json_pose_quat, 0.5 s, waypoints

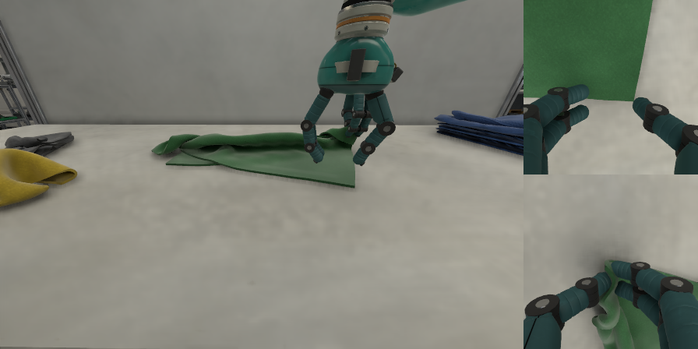R 635 -214 852, -8 -1 -100, -100 0 8, 0, tips 0 -7 142, 12 8 145, -12 10 145. L 471 -121 850, 0 0 -100, -35 -94 0, 43, tips 0 31 146, 12 -29 147, -12 -30 147. Base. Head 0 25. Camera 188 0 944, 91 0 -42, 0 -100 0
{"right": {"position": [0.635, -0.214, 0.852], "rotation": [0.033, 0.706, -0.707, -0.024], "gripper": 0.000, "thumb": [0.000, -0.007, 0.142], "index": [0.012, 0.008, 0.145], "middle": [-0.012, 0.010, 0.145]}, "left": {"position": [0.471, -0.121, 0.850], "rotation": [0.001, 0.984, -0.180, 0.000], "gripper": 0.043, "thumb": [0.000, 0.031, 0.146], "index": [0.012, -0.029, 0.147], "middle": [-0.012, -0.030, 0.147]}, "base": [0.000, 0.000, 0.000], "head": [0.001, 0.436]}

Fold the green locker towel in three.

{"right": {"thumb": [0.000, 0.016, 0.128], "index": [0.012, -0.012, 0.134], "middle": [-0.012, -0.011, 0.135]}, "left": {"position": [0.471, -0.124, 0.829], "rotation": [0.002, 0.984, -0.179, 0.001], "thumb": [0.000, 0.031, 0.145]}, "head": [0.001, 0.433]}
